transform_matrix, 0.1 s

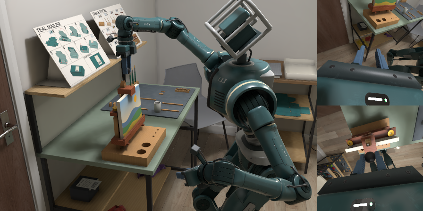R 506 -136 392, 1 2 -100, -36 -93 -3, 29. L 312 357 167, 44 -76 -48, -87 -50 -1, 32. Base. Camera 441 1317 835, -5 -92 -39, -100 6 -3
right matrix: 0.933 -0.360 0.015 0.506 -0.360 -0.932 0.024 -0.136 0.005 -0.028 -1.000 0.392; gripper: 0.029
left matrix: 0.237 -0.867 0.439 0.312 -0.422 -0.499 -0.757 0.357 0.875 -0.006 -0.484 0.167; gripper: 0.032
base: 0.000 0.000 0.000

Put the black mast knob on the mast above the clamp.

right matrix: 0.935 -0.353 0.014 0.505 -0.353 -0.935 0.013 -0.131 0.008 -0.017 -1.000 0.391; gripper: 0.000
left matrix: 0.236 -0.867 0.439 0.312 -0.422 -0.498 -0.757 0.357 0.875 -0.006 -0.484 0.167
